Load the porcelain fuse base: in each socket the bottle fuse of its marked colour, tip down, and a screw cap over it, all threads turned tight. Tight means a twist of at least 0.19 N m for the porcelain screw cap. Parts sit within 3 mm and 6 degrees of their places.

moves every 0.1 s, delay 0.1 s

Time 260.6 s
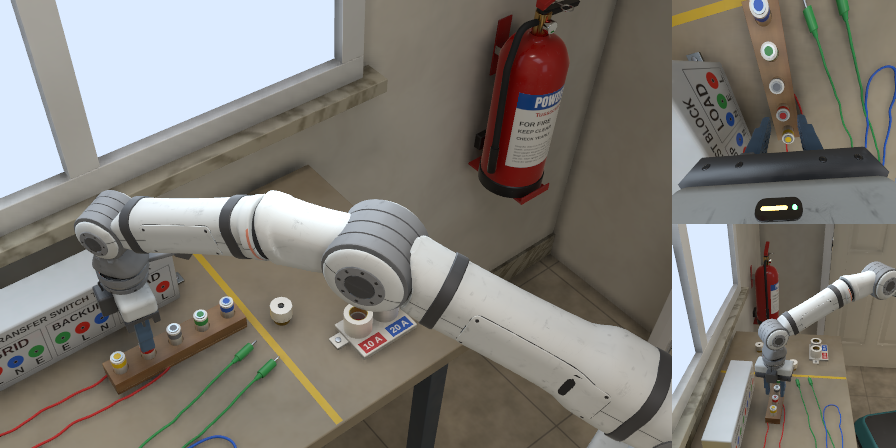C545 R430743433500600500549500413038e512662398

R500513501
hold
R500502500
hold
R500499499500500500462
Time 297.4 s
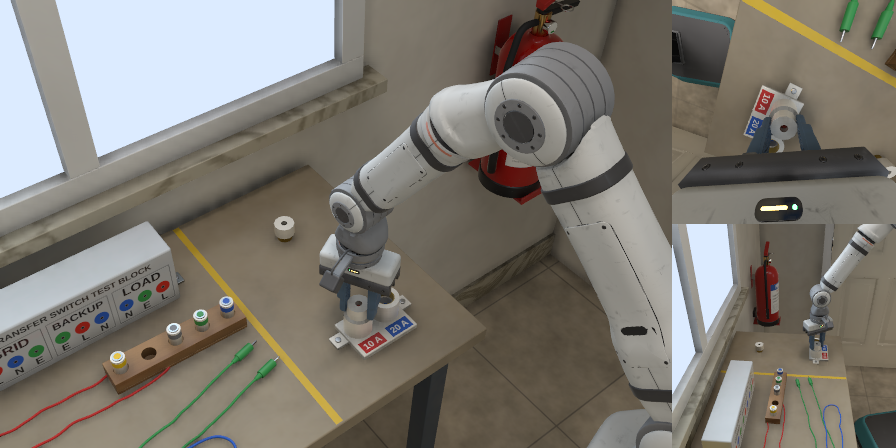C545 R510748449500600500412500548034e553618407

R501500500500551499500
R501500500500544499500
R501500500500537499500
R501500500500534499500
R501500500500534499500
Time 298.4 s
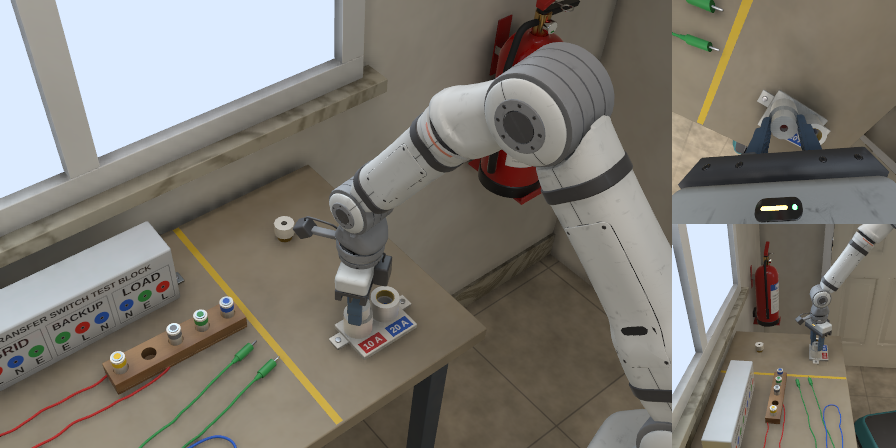C545 R510748449500600500533500595036e553618407

hold
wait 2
R500500500500503500510
R500500500500503500508
hold
hold
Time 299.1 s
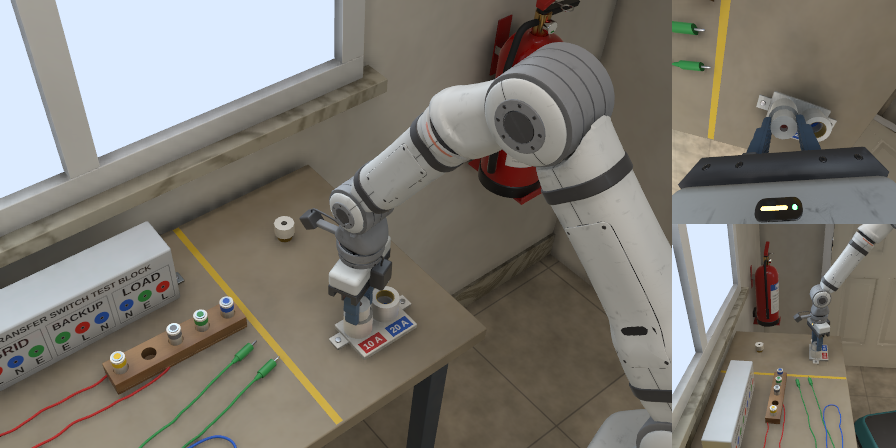C545 R510748449500600500548500588035e553618407

hold
hold
R500495500500496500500
R500486500500488500500
R490480501500479500500
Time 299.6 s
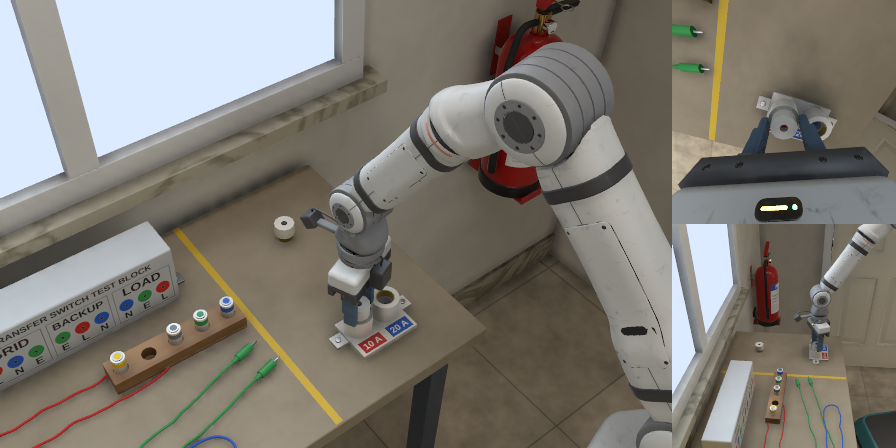C545 R510747449500600500548500588042e553618407

R471480502500472500500
R454487503499468500496
R446494504499467500500
R444498505500466500500
R443500504500466501500
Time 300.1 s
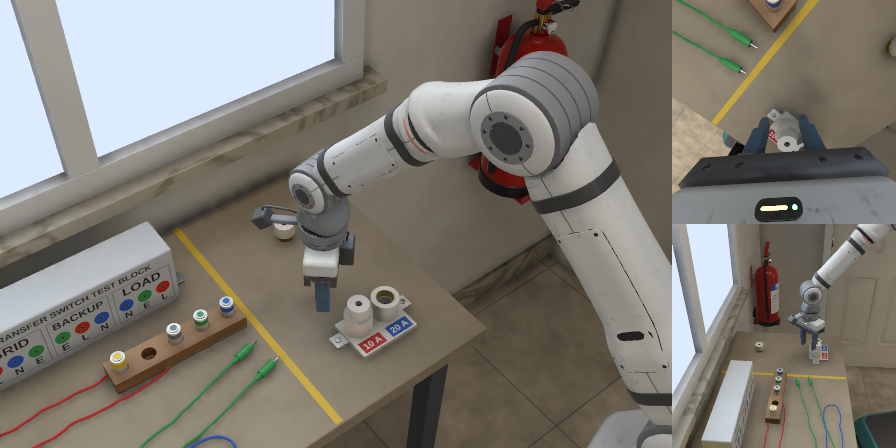C545 R494740450500600500501500600042e547621405

R443501504500466501500
R444501504500467501500
R451502504500468501500
R463502503500471501500
R477502502500476501500
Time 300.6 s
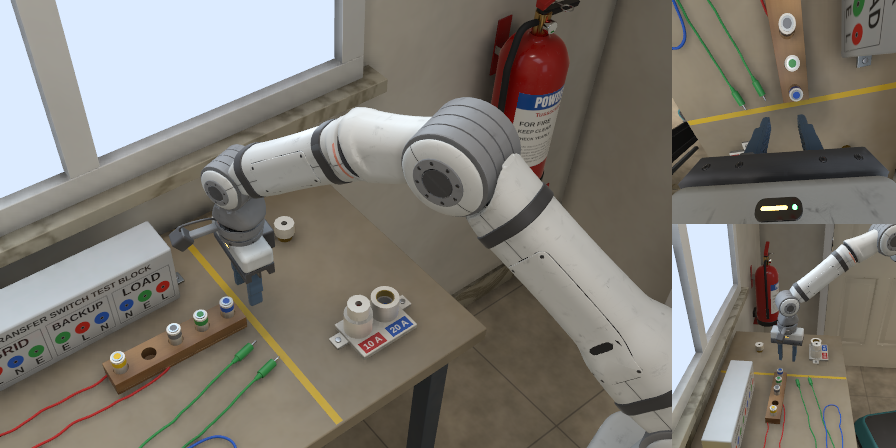C545 R466740452500600500444500583038e532636407

R487501501500483501500
R493501500500490500500
R497501500500496500500
R498501500
R500500500
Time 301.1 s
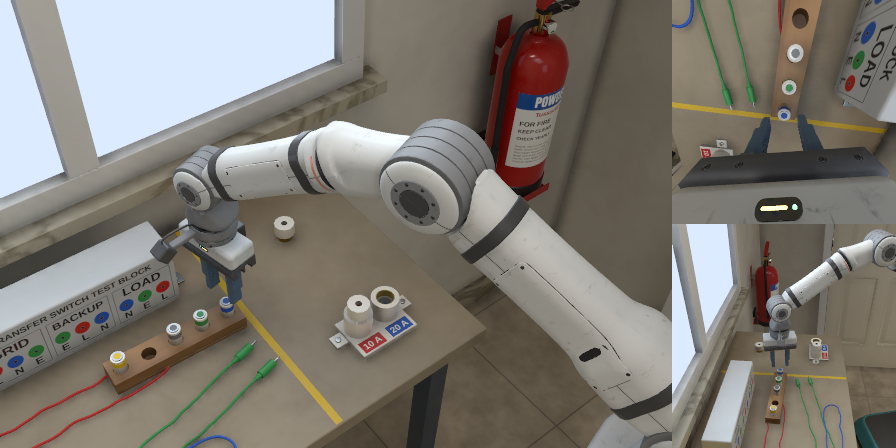C545 R458741453500600500424500565038e528642407

hold
hold
R501509500
R502519500
R502523500
R500518500
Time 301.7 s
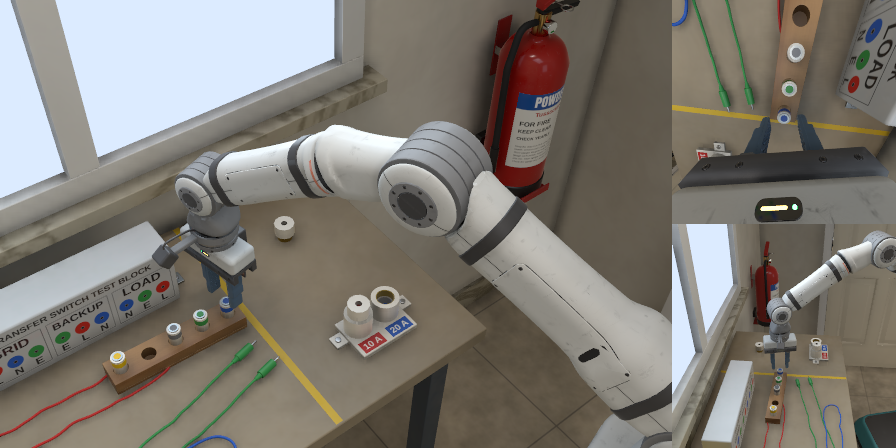C545 R459744453500600500424500565038e527643408

R500509500
hold
R500500500
R500500500500500500462
hold
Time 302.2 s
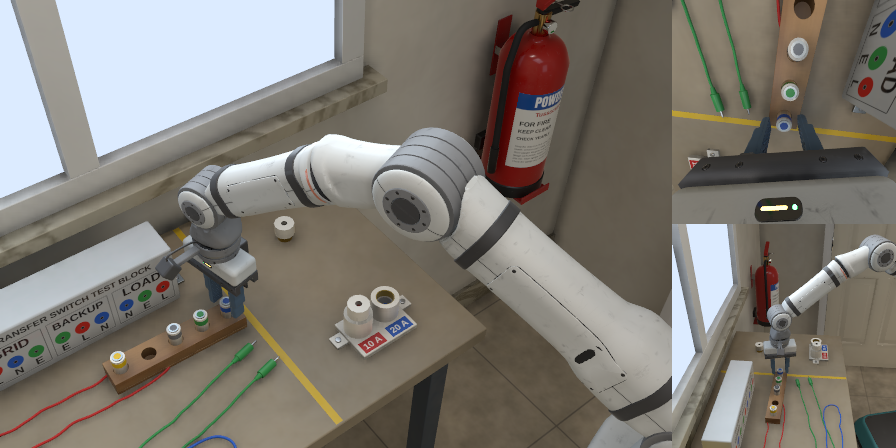C545 R459749453500600500424500565038e526646409

hold
hold
hold
hold
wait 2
R500494500500495500500
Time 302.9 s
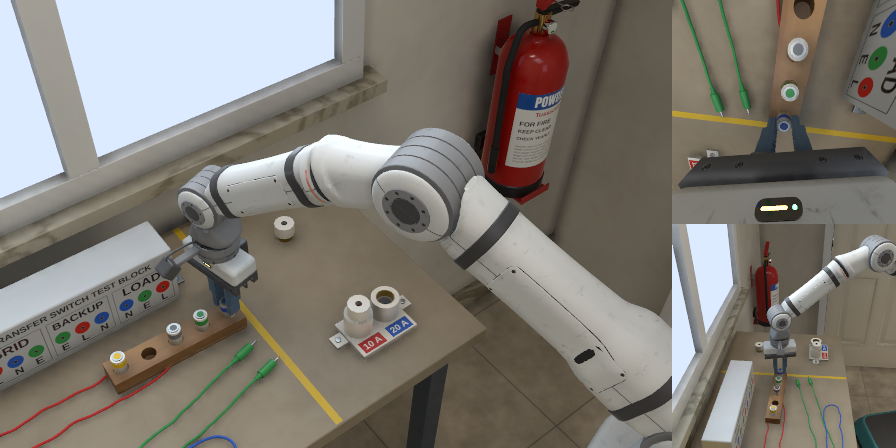C545 R458749453500600500424500565020e526646409

R501488500500489500500
R501477500500485500500
R503469500500482500500
R510465501500480500500
R521467501500480500500
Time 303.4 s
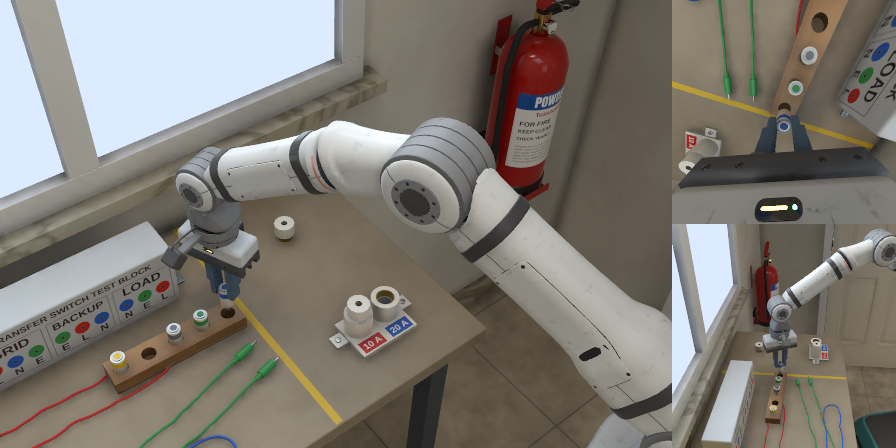C545 R459739453500600500411500545020e528642407

R531475502499480500500
R538484502499480500500
R542493503500480500500
R543497502500480500500
R543498502500480499500
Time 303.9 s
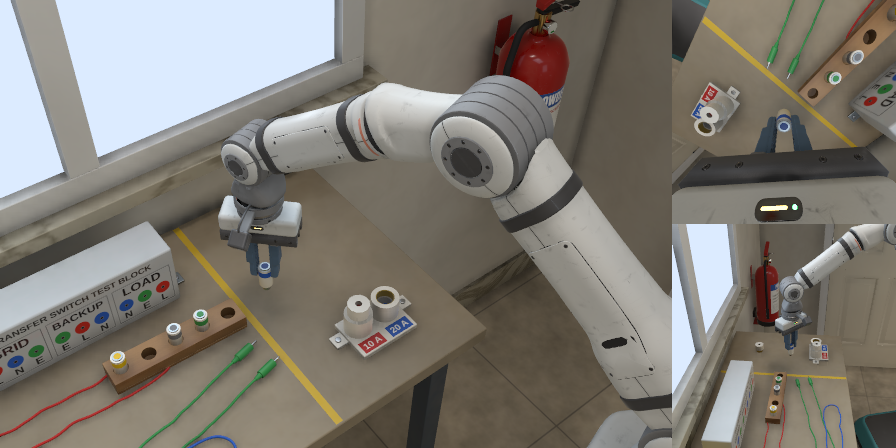C545 R477730454499600500401499510020e540627406

R543499503500480499500
R543499503500480500500
R543500502500480500500
R543500502500480500500
R542501502500479500500
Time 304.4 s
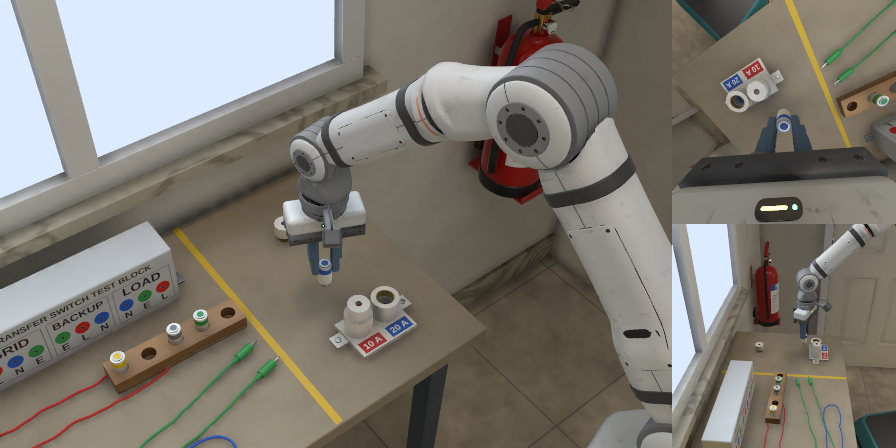C545 R500730455500600500403500474020e552617405

R541503503499479499500
R539506503500480499500
R531509502500480500500
R522510501500480500500
R512509500500482500500
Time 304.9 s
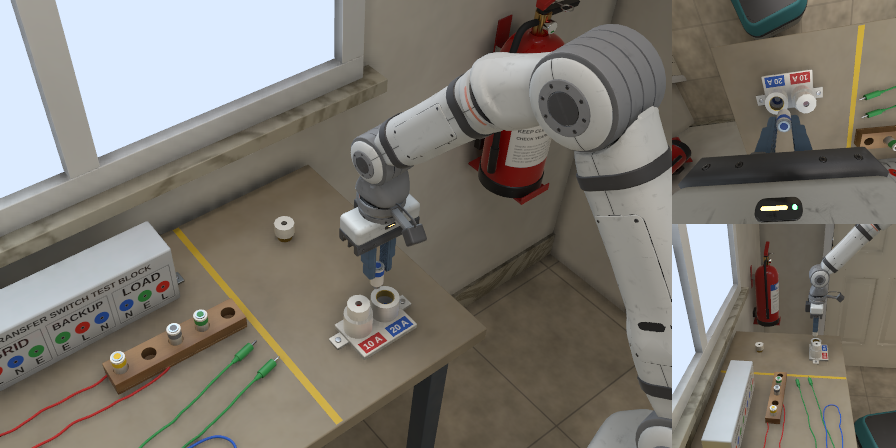C545 R518733457499600500419500441020e562612405

R506508500500484500500
R503505500500488500500
R502503500500492500500
R500502500500496500500
hold
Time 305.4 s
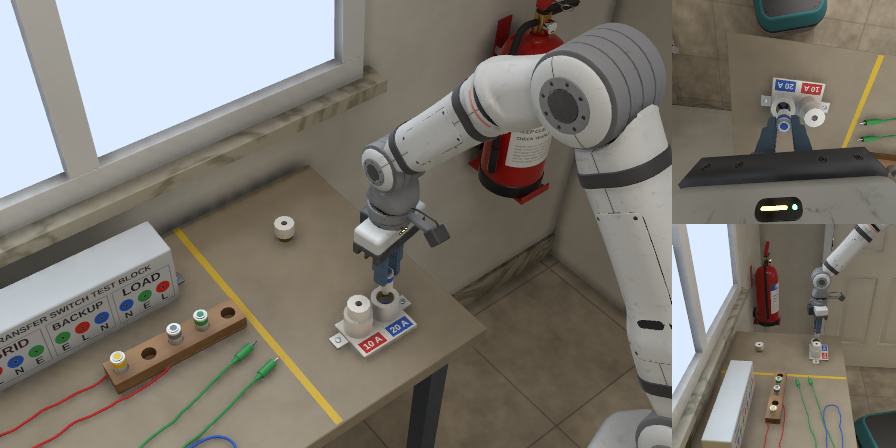C545 R521737457500600500435500424020e563612406

hold
R500500500
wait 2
R501507501
R502515501
R501519501
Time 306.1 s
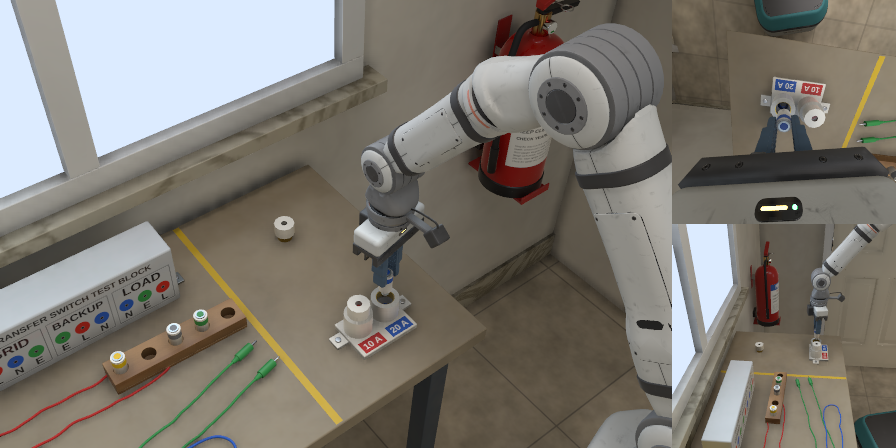C545 R521738457500600500435500424020e562613407

R500517500
R500514500
R500512500
R500510500
R500509500500500500510
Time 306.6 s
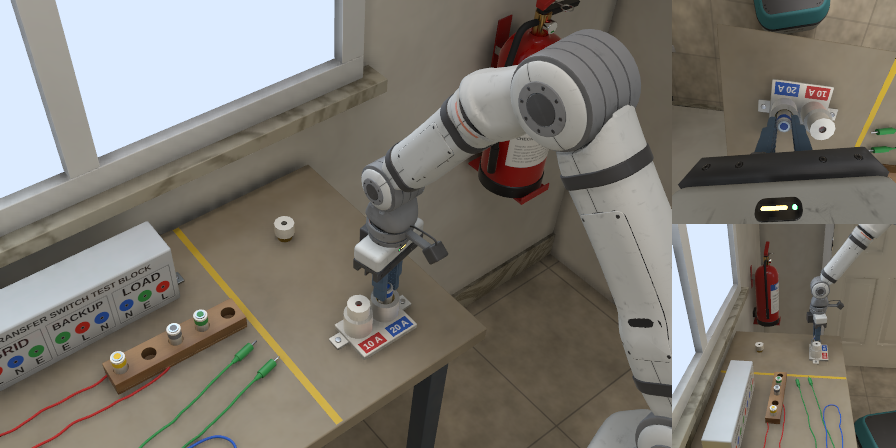C545 R521746457500600500435500424020e559617411

R501506499
R501502500
hold
hold
hold
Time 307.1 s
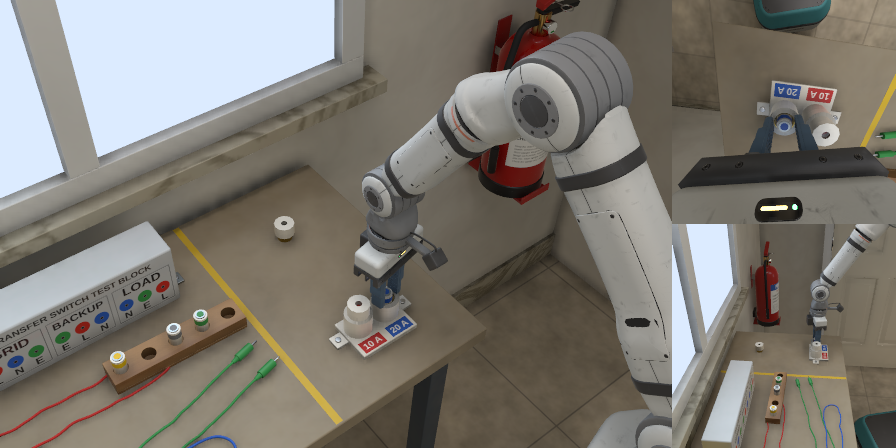C545 R521749457500600500435500424030e558618412

hold
hold
hold
R500491500500492500500
R497482502500483500500
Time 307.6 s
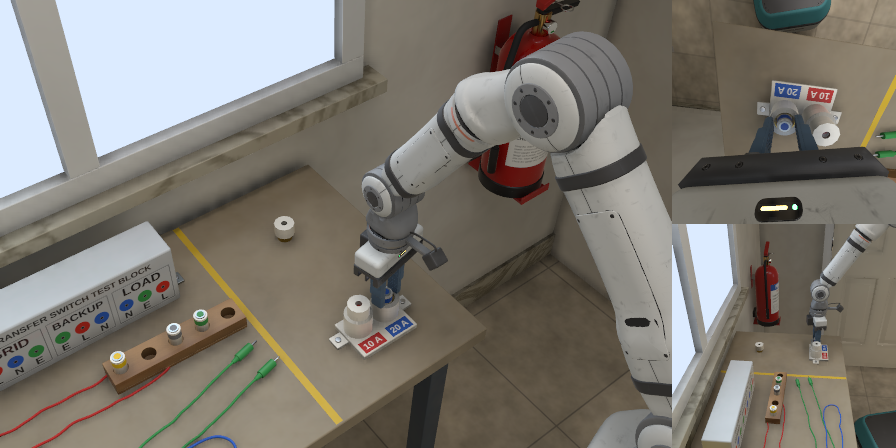C545 R521749457500600500435500424030e558618412

R487477513500476500500
R475479525500471500522
R466487535500469500500
R462495539500468500500
R460500541500468500500
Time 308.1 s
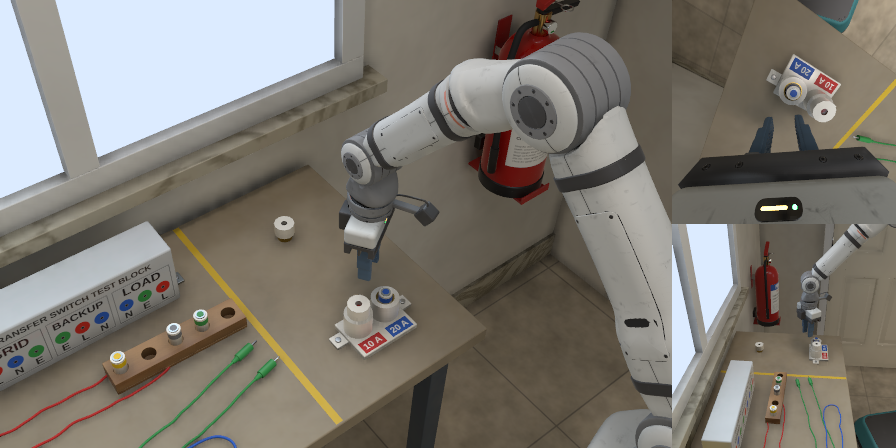C545 R512739466500600500473500404034e557620413

R460501542500468500500
R460501542500468501500
R460501541500468501500
R461504540500469501500
R463508538500469501500
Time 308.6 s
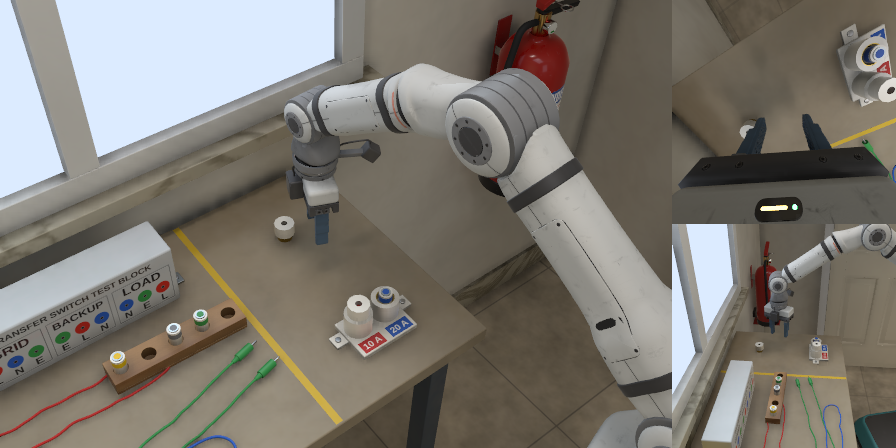C545 R492739488500600499530499405052e545640425

R471511529501471501500
R481512519501474501500
R490510510501481501500
R496507505500487501500
R499504502
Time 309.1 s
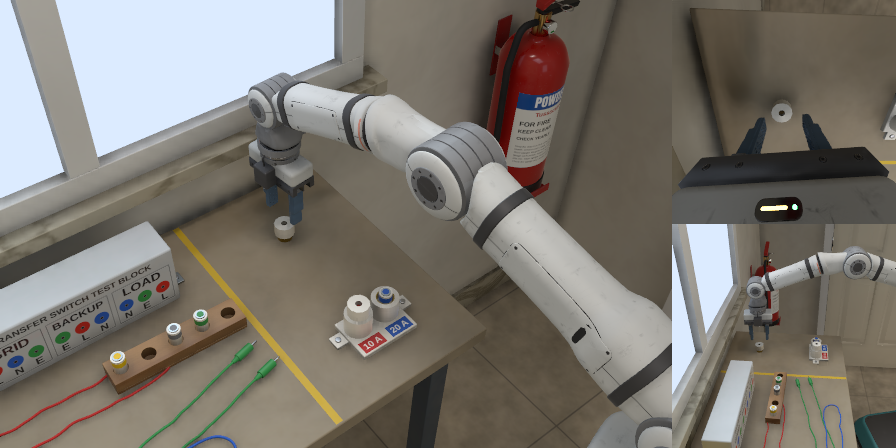C545 R479744501500600500570500429052e538663433

R500502500500498500500
R500501500
hold
hold
hold
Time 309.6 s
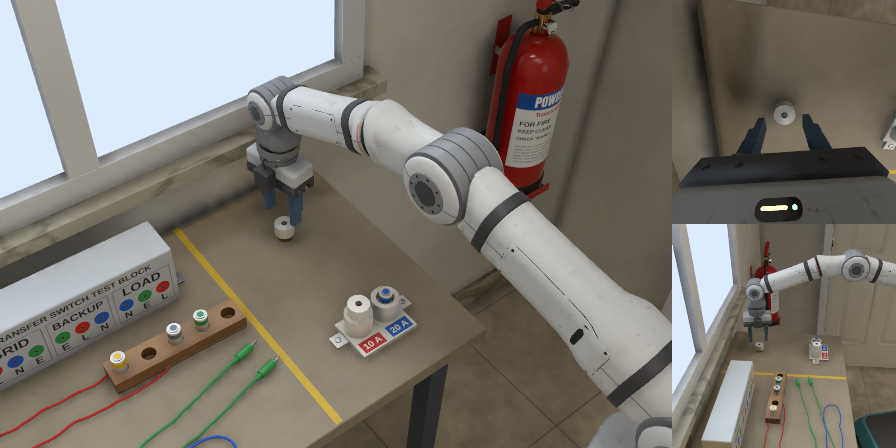C545 R479746501500600500574500433052e537665433

hold
R501505500
R501512499501499500500
R501518499
R500520499
R500517500
R500513500
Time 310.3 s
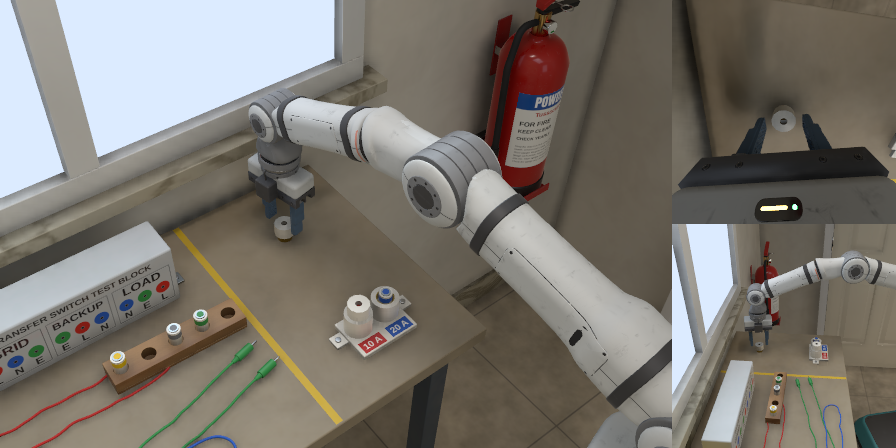C545 R479752501500600500575500434052e537667434

hold
hold
hold
R501500500500499500460
R500500500500499500460
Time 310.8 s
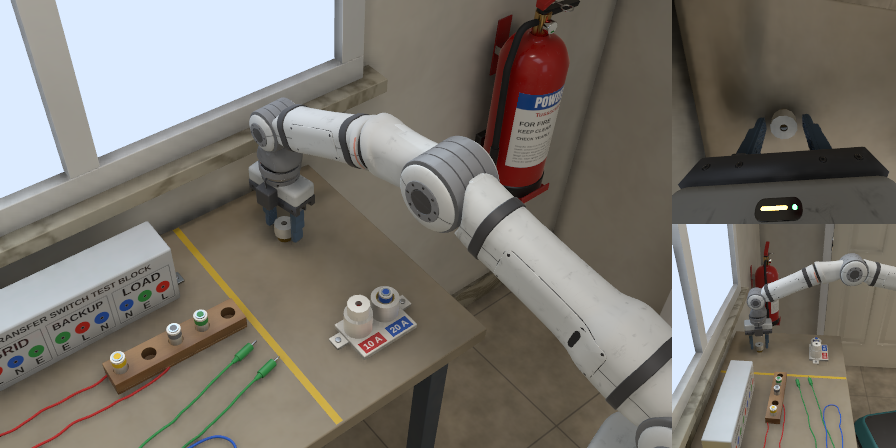C545 R479756501500600500575500434052e537669434

R500500500500500500460
hold
R501500500500500500460
R501499500500500500465
hold
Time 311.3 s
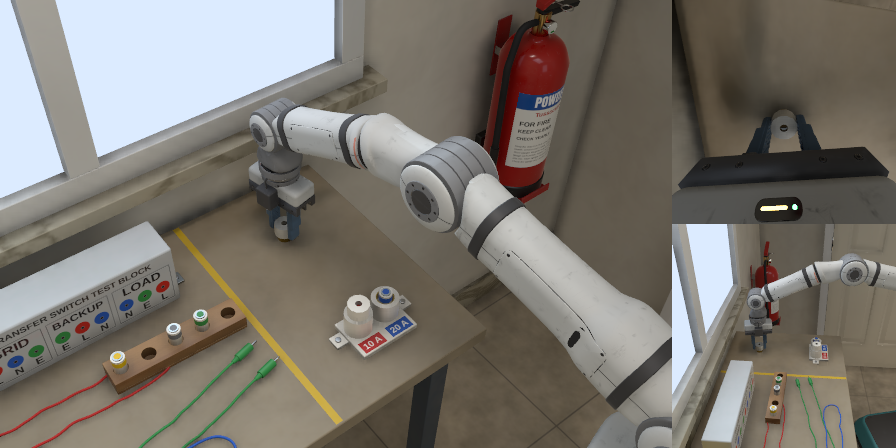C545 R479756501500600500575500434034e537669434

hold
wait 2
R500493500500496500500
R500485500500490500500
R502471497500485500500
R506463493500483500500
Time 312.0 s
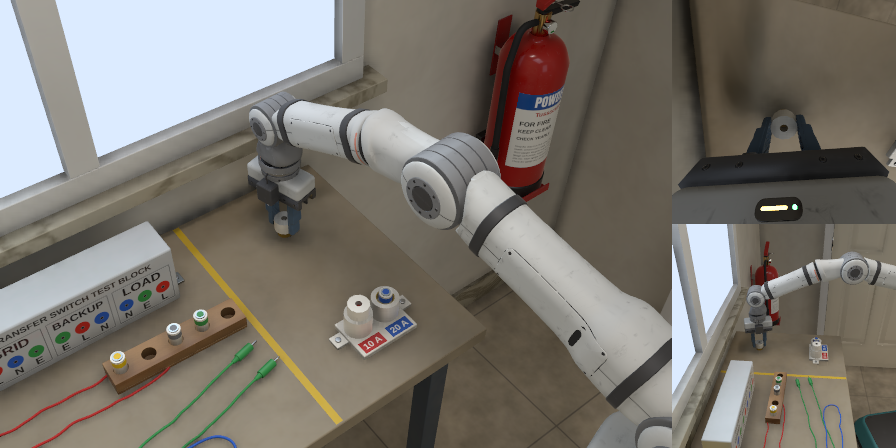C545 R479752501500600500581500441034e537667434

R513460486500482500500
R521465479499481500500
R528476471499481500500
R532487466499482500500
R534495464500482500500
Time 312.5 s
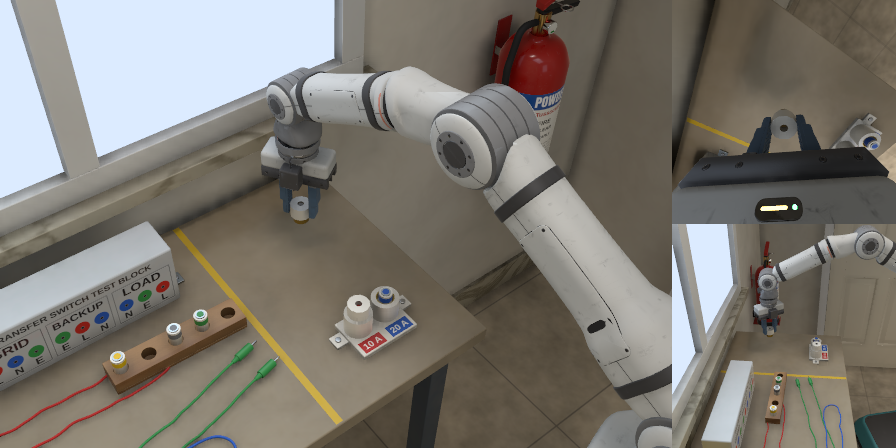C545 R489736491500600500596500471034e543644427

R535498464500481500500
R535499464499481499500
R535499464499481499500
R535500464500481500500
R534501465500482500500
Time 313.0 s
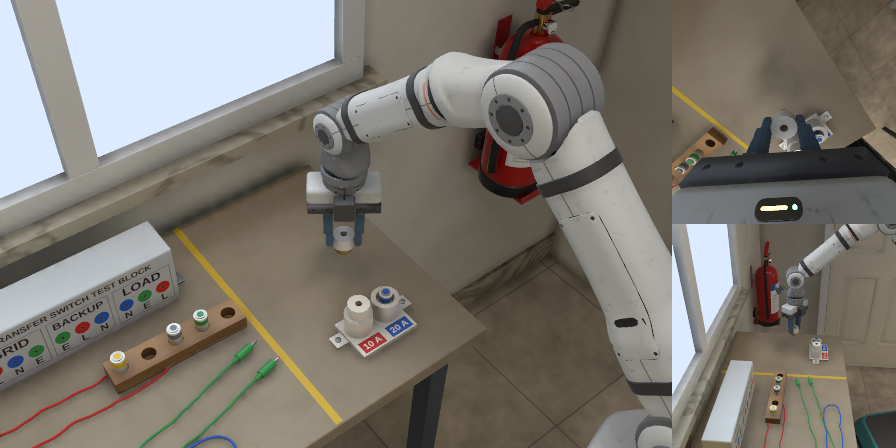C545 R507735472500600500600500505034e554624416

R531503468499482500500
R527505473499482499500
R519506480499483500500
R512506488500485500500
R506505494500489500500
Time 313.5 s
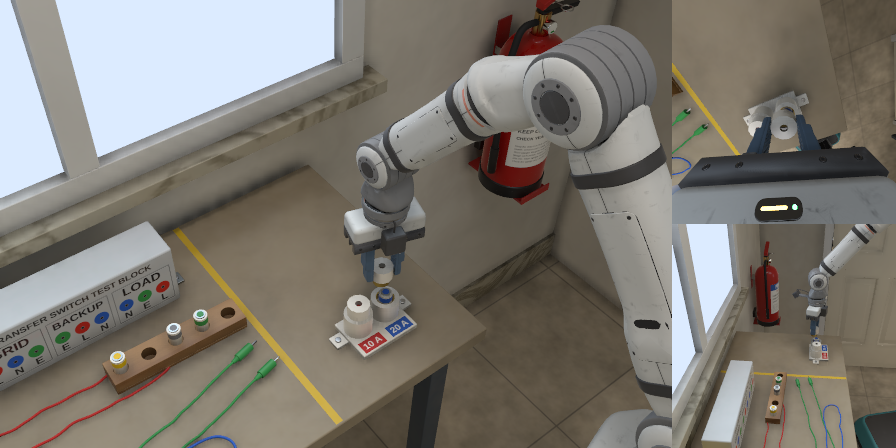C545 R520737458500600500593500536034e561614408

R502504498500492500500
R501503499
hold
hold
R500500500
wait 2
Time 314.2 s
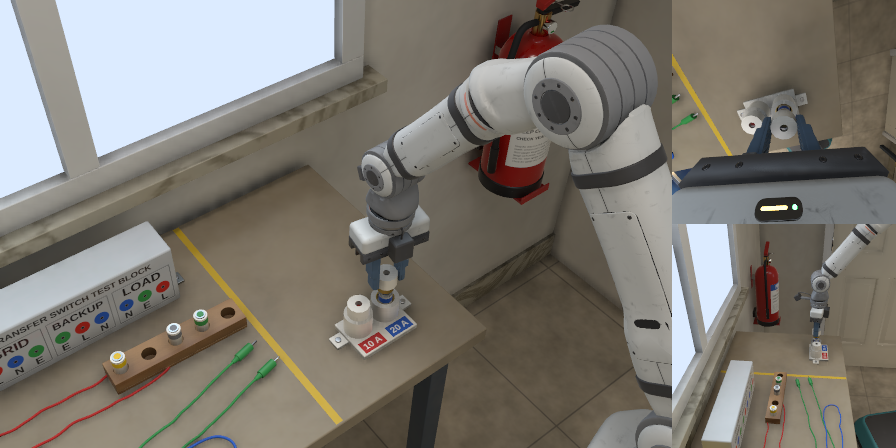C545 R521739457500600500589500545034e562614408

hold
R501501497507500503500
R503503496515500507500
R504503495519500509500
R503502496517500509500
R500503497511499506500
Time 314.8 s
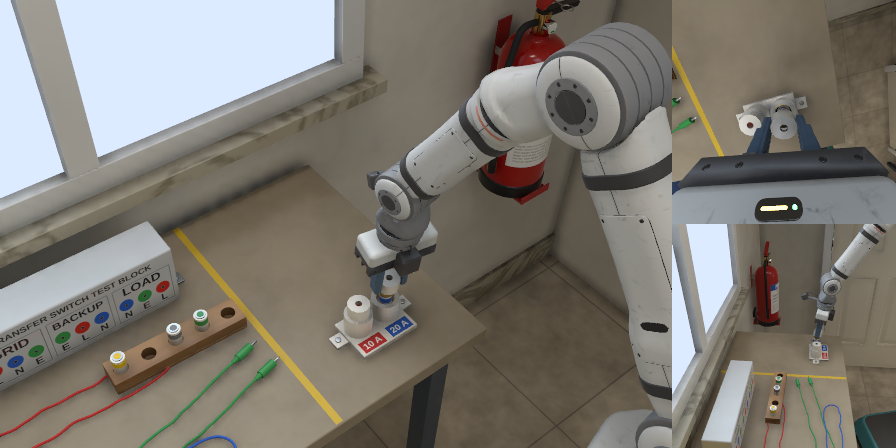C545 R522740456492598517589499545034e564610403

R499503498
R499502501
R500501503498500499500
R500501504493501496500
R499502504486501493500
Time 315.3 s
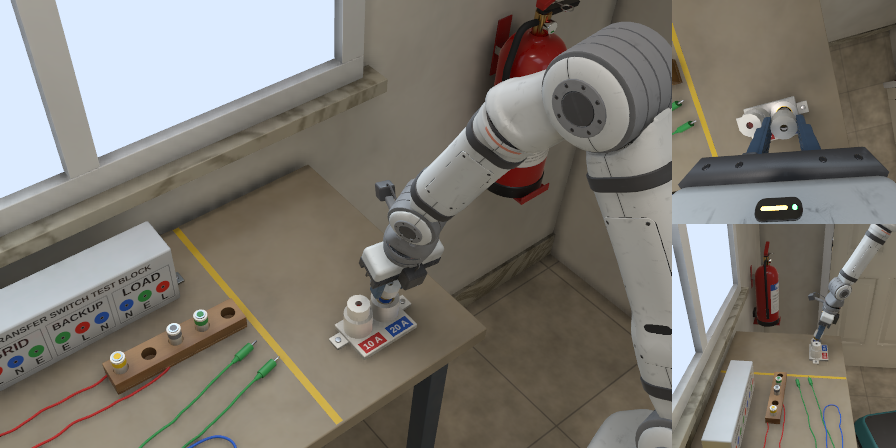C545 R522742456487596526589500546034e564609402

R497503503482500491500
R497503502482499492500
R499504500489500495500
R501505500496500498500
R501506499
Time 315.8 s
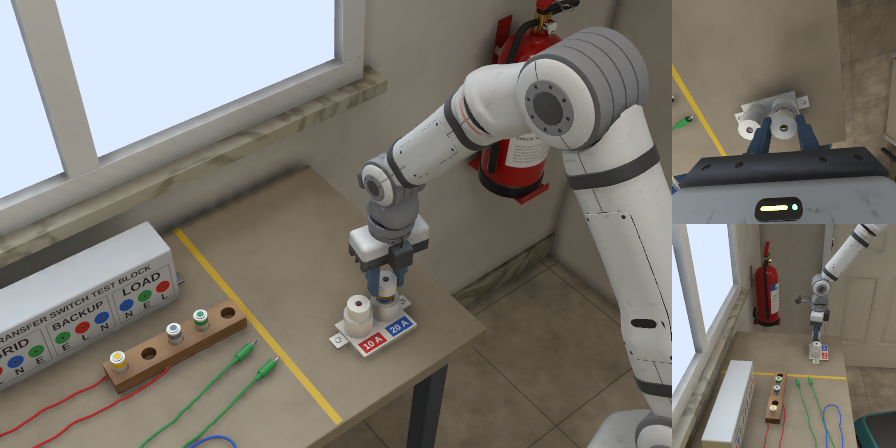C545 R521743457500600500589500545034e560615409

R500504500
hold
R500500500
hold
R500500500
hold
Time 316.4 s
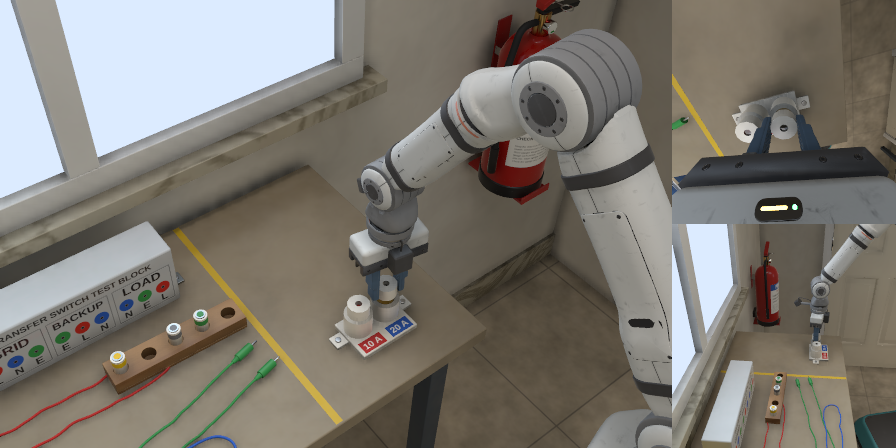C545 R521745457500600500589500545034e559617410

R500501500
R500501500500504500500
R500500500500523500500
R500501500500544500500
R500501500500556500500
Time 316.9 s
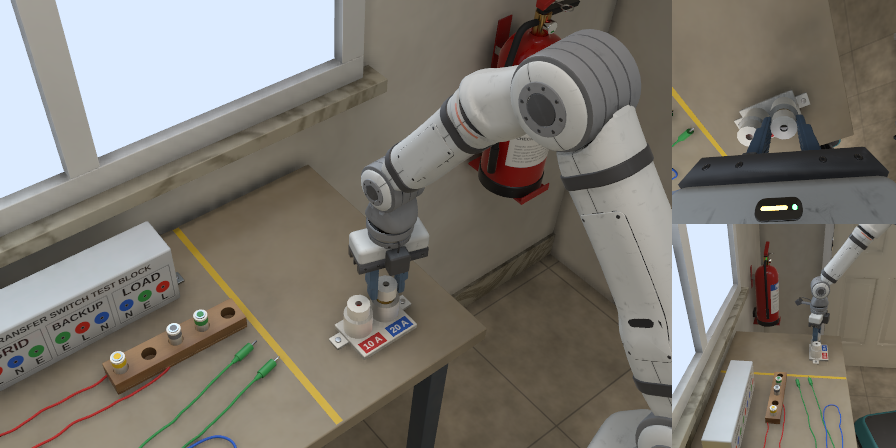C545 R521746457500600500597500525034e559617411

R500501500500558500500
R500501500500558499500
R500501500500558499500
R500501500500559499500
R500501500500559499500
